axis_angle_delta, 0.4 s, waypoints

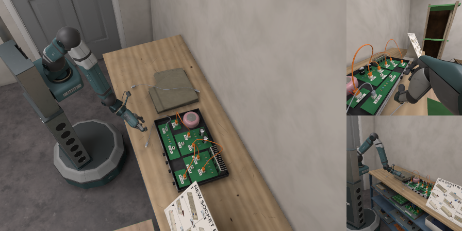R 228 -536 139, 55 -38 -74, -39 -91 17, 19, tips 17 23 106, 18 72 108, 7 43 73. Base. Camera -188 -1208 1410, 37 41 -83, 74 -67 0

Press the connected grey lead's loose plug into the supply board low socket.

position: -0.7 -1.0 -0.5; rotation: -0.15 0.86 0.49 24.7; gripper: 1.8; thumb: 0.0 0.0 0.0; index: -0.1 -0.1 0.0; middle: 0.0 0.1 0.1
base: 0.0 0.0 0.0
